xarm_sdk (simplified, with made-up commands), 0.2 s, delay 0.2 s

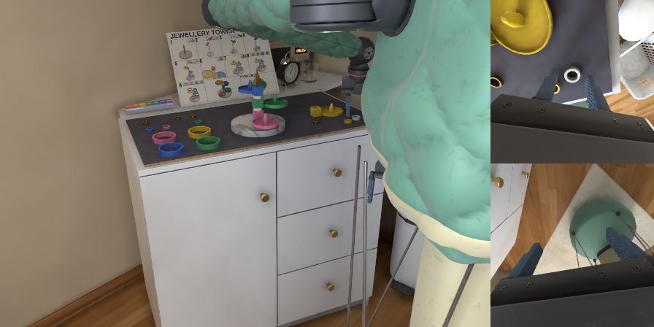R 441 -83 656, -14 10 -98, -56 -83 0, 110. L 752 -80 831, 0 0 -100, -30 -95 0, 46. Camera -634 472 1329, 90 -11 -42, -13 -99 -3
right.set_servo_cartesian([441.3, -82.9, 655.6, -179.9, 10.1, -34.0])
right.set_gripper_position(850)
left.set_servo_cartesian([751.8, -79.9, 831.4, 179.9, 0.1, -17.4])
left.set_gripper_position(353)

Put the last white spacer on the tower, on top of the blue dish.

right.set_servo_cartesian([441.4, -82.9, 655.7, -179.9, 10.1, -34.0])
left.set_servo_cartesian([752.1, -80.4, 820.9, 180.1, 0.0, -17.1])
left.set_gripper_position(183)
